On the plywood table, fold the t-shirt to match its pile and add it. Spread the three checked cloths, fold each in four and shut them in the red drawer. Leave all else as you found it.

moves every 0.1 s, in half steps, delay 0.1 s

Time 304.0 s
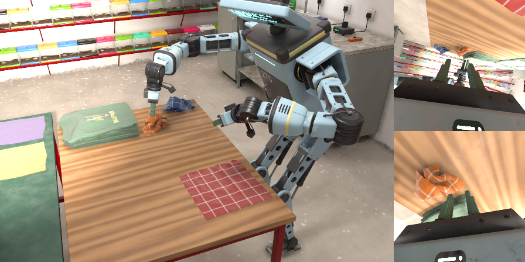C530 R443699637487599501498501400028e491636701 L518673572453558567418500443040e616645508

R490506488498514502500
R495502495
hold
hold
R496510501500500498500
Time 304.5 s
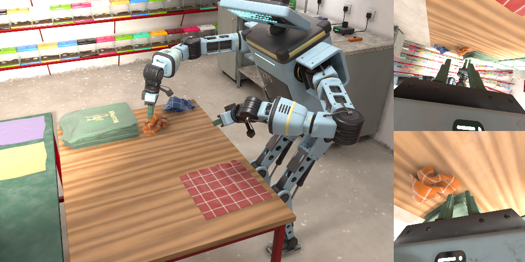C530 R442700635486599501492500400028e491637699 L518673573453557567418500443040e616645508

R492522501499502496500
R488534504499504492500
R487542504498506490500
R488548504498506490500
R490548504498506490500
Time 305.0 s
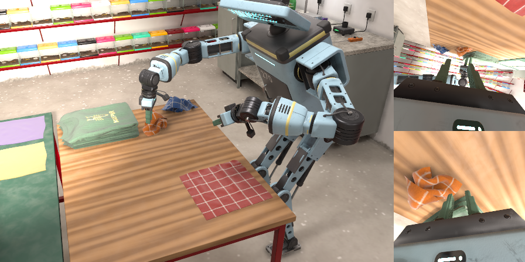C530 R439710636493600500488499401028e493643694 L518673572453558567418500443040e616645508

R492548503500506490500
R496550501501506492500
R500550500499504494500
R500546500
R500538500
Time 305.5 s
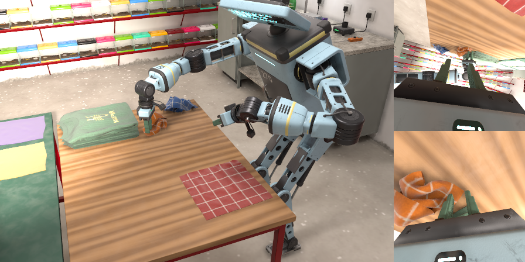C530 R438723636500600500484500401028e496651684 L518673572453558567418500443040e616645508

R498526500
R500514500
R500504500
hold
hold
R500504502500502500492
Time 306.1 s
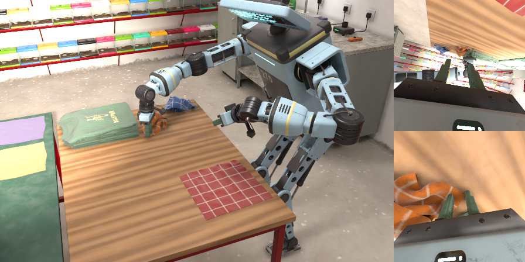C530 R438726636500600500484500401027e497652683 L518673572453557567418500443040e616645508

R501504504500502500490
R501504506500500500496
R501504506500500500491
R501504506
R501504506500500500497
